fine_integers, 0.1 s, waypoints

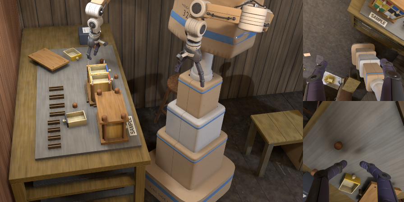R 346 -539 84, -1 -20 -98, 94 33 -8, 30, tips 0 -24 146, 0 23 146. L 360 195 322, 0 0 -100, 0 -100 0, 126, tips 0 75 146, 0 -74 147. Base. Camera 1421 1021 1205, -56 -56 -61, -73 69 4
34576,-53894,8350,17378,24731,-2668,3035,0,-2387,14610,0,2308,14630,35959,19503,32226,-31409,-6,24,12610,0,7457,14601,0,-7406,14655,0,0,0

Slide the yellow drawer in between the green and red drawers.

37933,-61925,6539,20268,20681,-3547,2954,0,-2396,14609,0,2306,14710,35938,19508,32234,-31418,-7,16,12610,0,7457,14601,0,-7405,14655,1,20,-4
